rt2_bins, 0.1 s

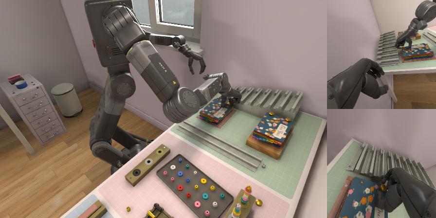R 483 -231 35, 5 0 -100, 97 22 4, 14, tips 17 26 106, 18 68 108, 7 43 72, -10 41 63, -22 40 56. L 432 55 113, -6 -37 -93, -80 58 -18, 31, tips 15 -24 124, 21 -70 125, 4 -69 125, -12 -70 122, -28 -72 109. Base. Camera -50 -902 644, 20 77 -60, 95 -30 -7

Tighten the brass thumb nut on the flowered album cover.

0 128 128 128 128 128 150 217 128 128 128 128 128 128 128 129 129 128 128 128 128 128 128 128 128 128 128 128 128 173 128 128 128 128 128 128 128 128 128 128 128 128 128 128 128 128 128 128
